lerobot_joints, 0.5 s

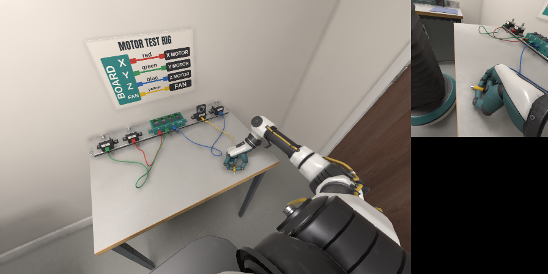R joints 2 56 86 103 -85 -49, 332 -390 -4, -34 32 -88, 62 78 5, 0, tips 19 35 105, 19 56 108, 6 44 68, -10 40 60, -21 40 55. Torso joints 349. Base. Head -34 45. Camera 74 -51 631, 56 -40 -72, -56 -83 2
{"j1.pos": 1.9, "j2.pos": 55.7, "j3.pos": 85.8, "j4.pos": 103.1, "j5.pos": -85.1, "j6.pos": -49.4, "grip.pos": 0, "thumb_x.pos": 19.2, "thumb_y.pos": 34.6, "thumb_z.pos": 105.3, "index_x.pos": 19.0, "index_y.pos": 56.1, "index_z.pos": 107.6, "middle_x.pos": 6.2, "middle_y.pos": 43.6, "middle_z.pos": 68.2, "ring_x.pos": -9.7, "ring_y.pos": 40.0, "ring_z.pos": 60.2, "little_x.pos": -21.0, "little_y.pos": 39.6, "little_z.pos": 54.7, "t1.pos": 349.3, "forward.pos": 0.0, "left.pos": 0.0, "turn_left.pos": 0.0, "pan.pos": -34.3, "tilt.pos": 44.5}

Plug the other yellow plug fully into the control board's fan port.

{"j1.pos": 1.0, "j2.pos": 58.7, "j3.pos": 88.5, "j4.pos": 106.1, "j5.pos": -83.9, "j6.pos": -47.4, "grip.pos": 0, "thumb_x.pos": 18.2, "thumb_y.pos": 40.6, "thumb_z.pos": 103.3, "index_x.pos": 20.0, "index_y.pos": 49.1, "index_z.pos": 104.6, "middle_x.pos": 6.3, "middle_y.pos": 44.6, "middle_z.pos": 63.1, "ring_x.pos": -10.6, "ring_y.pos": 41.7, "ring_z.pos": 56.4, "little_x.pos": -21.4, "little_y.pos": 41.5, "little_z.pos": 51.4, "t1.pos": 349.2, "forward.pos": 0.0, "left.pos": -0.1, "turn_left.pos": 0.0, "pan.pos": -34.3, "tilt.pos": 44.5}
